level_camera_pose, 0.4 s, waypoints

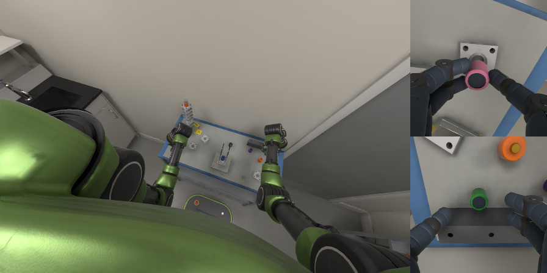R 427 835 359, 0 100 0, -97 0 26, 58, tips 0 -39 145, 12 37 146, -12 36 146. L -188 844 393, -1 100 0, -99 -1 13, 18, tips 0 18 145, 12 -17 146, -12 -17 146. Base. Camera 910, 0 87 49, 100 0 0
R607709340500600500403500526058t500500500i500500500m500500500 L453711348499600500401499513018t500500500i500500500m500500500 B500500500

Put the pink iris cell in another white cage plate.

L453717348499600500401499513003t500494498i500503499m500506498
